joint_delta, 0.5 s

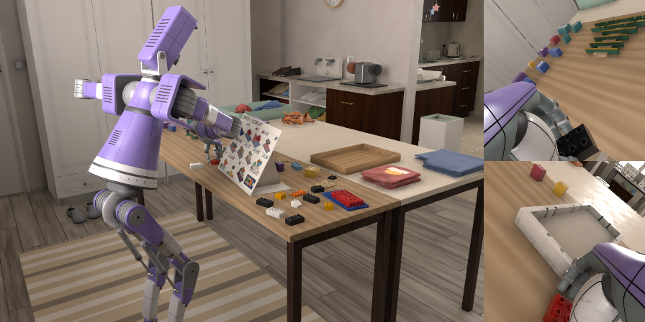R joints 85 -1 -93 81 24 -83 91, 491 132 828, 1 0 -100, 100 -4 1, 45, tips 15 16 124, 23 78 125, 7 75 124, -10 40 66. L joints 107 100 -95 114 51 -64 72, 397 524 965, 0 0 -100, -70 -71 0, 26, tips 15 -27 124, 24 -68 125, 5 -68 125, -10 -43 56. Torso joints 451. Base. Camera -979 -1483 1498, 69 66 -30, 69 -73 -3

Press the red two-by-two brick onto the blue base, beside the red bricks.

R496499500492499502502496t500503500i500498500m499499501r500500500 L500499501499500499500485t503471489i498514495m500515494r500500500
